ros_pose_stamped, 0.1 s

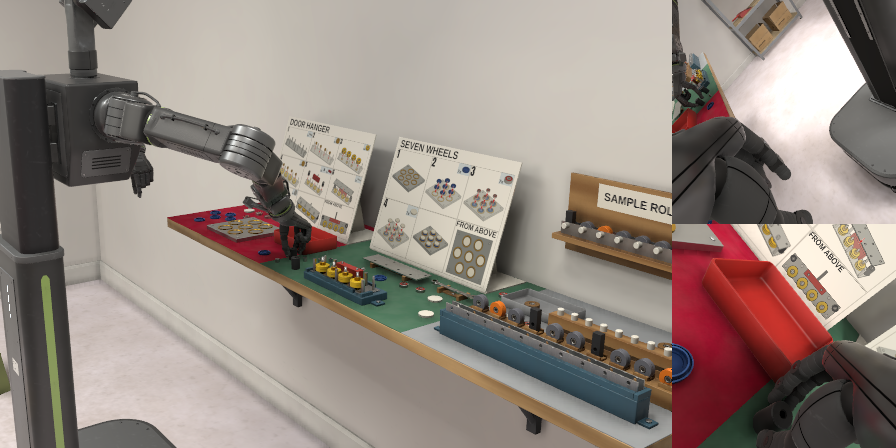R 465 -252 24, 0 0 -100, 97 26 0, 21, tips 13 21 105, 20 54 106, 5 56 105, -8 34 55, -18 33 49. L 312 357 78, 0 0 -100, 14 99 0, 18, tips 13 -18 104, 13 -61 106, 6 -37 62, -8 -34 55, -18 -33 50. Base. Camera -619 -1915 640, 57 78 -27, 81 -59 1
right_pose: {position: {x: 0.4648, y: -0.2518, z: 0.0240}, orientation: {x: -0.609, y: -0.794, z: 0.001, w: 0.002}}
right_gripper: {position: 0.0212}
right_thumb: {thumb_x: 0.0130, thumb_y: 0.0212, thumb_z: 0.1046}
right_index: {index_x: 0.0202, index_y: 0.0541, index_z: 0.1057}
right_middle: {middle_x: 0.0054, middle_y: 0.0559, middle_z: 0.1054}
right_ring: {ring_x: -0.0084, ring_y: 0.0342, ring_z: 0.0552}
right_little: {little_x: -0.0182, little_y: 0.0332, little_z: 0.0494}
left_pose: {position: {x: 0.3123, y: 0.3567, z: 0.0778}, orientation: {x: -0.072, y: -0.997, z: -0.001, w: 0.001}}
left_gripper: {position: 0.0181}
left_thumb: {thumb_x: 0.0127, thumb_y: -0.0181, thumb_z: 0.1043}
left_index: {index_x: 0.0126, index_y: -0.0608, index_z: 0.1056}
left_middle: {middle_x: 0.0056, middle_y: -0.0368, middle_z: 0.0622}
left_ring: {ring_x: -0.0081, ring_y: -0.0337, ring_z: 0.0552}
left_little: {little_x: -0.0176, little_y: -0.0329, little_z: 0.0502}
base: {forward: 0.0000, left: 0.0000, turn_left: 0.000}

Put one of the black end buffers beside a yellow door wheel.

right_pose: {position: {x: 0.4646, y: -0.2517, z: 0.0236}, orientation: {x: -0.608, y: -0.794, z: 0.001, w: 0.001}}
right_gripper: {position: 0.0117}
right_thumb: {thumb_x: 0.0130, thumb_y: 0.0262, thumb_z: 0.1046}
right_index: {index_x: 0.0202, index_y: 0.0471, index_z: 0.1058}
right_middle: {middle_x: 0.0054, middle_y: 0.0509, middle_z: 0.1054}
right_ring: {ring_x: -0.0084, ring_y: 0.0342, ring_z: 0.0551}
right_little: {little_x: -0.0180, little_y: 0.0332, little_z: 0.0493}
left_pose: {position: {x: 0.3122, y: 0.3565, z: 0.0779}, orientation: {x: -0.071, y: -0.997, z: -0.002, w: 0.000}}
left_gripper: {position: 0.0178}
left_thumb: {thumb_x: 0.0129, thumb_y: -0.0179, thumb_z: 0.1046}
left_index: {index_x: 0.0125, index_y: -0.0605, index_z: 0.1054}
left_middle: {middle_x: 0.0056, middle_y: -0.0368, middle_z: 0.0624}
left_ring: {ring_x: -0.0081, ring_y: -0.0339, ring_z: 0.0544}
left_little: {little_x: -0.0174, little_y: -0.0329, little_z: 0.0504}
base: {forward: -0.0001, left: 0.0000, turn_left: 0.000}
